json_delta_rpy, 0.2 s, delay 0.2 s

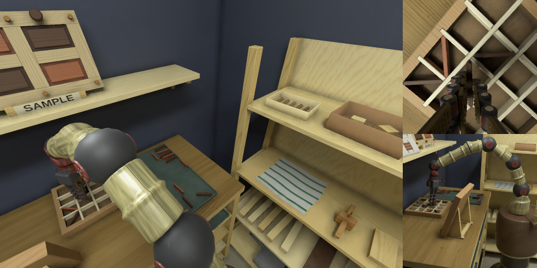R 716 -76 81, 9 4 -99, 41 -91 0, 7. Base. Camera 21 114 771, 38 -71 -59, -88 -48 0

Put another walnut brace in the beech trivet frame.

{"arm": {"position": {"x": -0.6, "y": 0.2, "z": -4.2}, "grip": 0.00}}
